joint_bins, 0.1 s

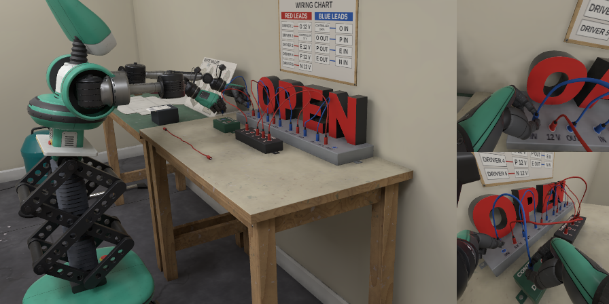R joints 99 3 -98 71 36 -90 153, 677 37 87, 60 22 -76, 38 -92 4, 0, tips 15 37 124, 16 59 125, 7 45 63, -10 43 56, -22 42 51. L joints 97 13 -94 37 97 -26 52, 814 43 93, 21 -68 -70, -96 -28 -2, 2, tips 14 -34 124, 16 -56 125, 7 -45 63, -10 -43 56, -22 -42 50. Torso joints 178. Base. Camera -229 -1888 578, 41 86 -31, 89 -45 -6

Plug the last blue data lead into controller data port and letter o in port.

127 128 127 127 127 129 128 0 128 128 128 128 128 128 128 128 128 128 128 128 128 128 128 126 125 130 124 130 128 124 0 128 128 128 128 128 128 128 128 128 128 128 128 128 128 128 128 128 128 128
